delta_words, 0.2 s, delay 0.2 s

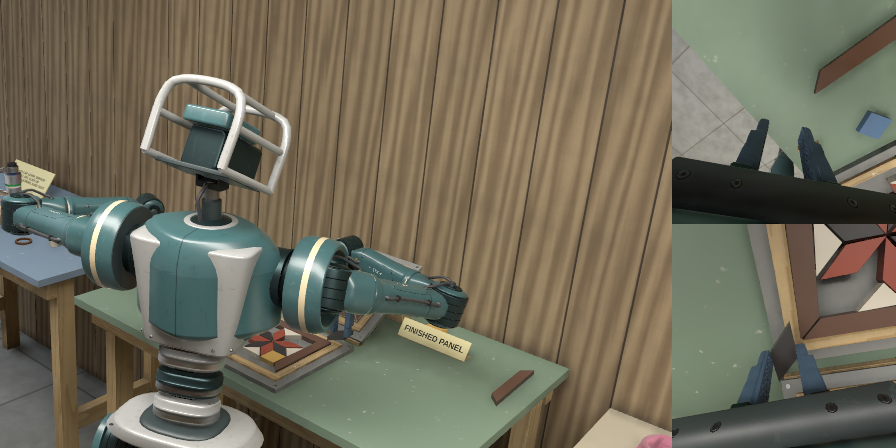R 78 856 1730, 0 100 0, -82 0 58, 29. L -413 826 1846, 0 100 0, 100 0 4, 36. Base. Camera 923, 2 32 95, 100 -8 0

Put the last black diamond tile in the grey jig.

R left 104 down 4 away 16 cw 2 close 3 L right 0 B500500500
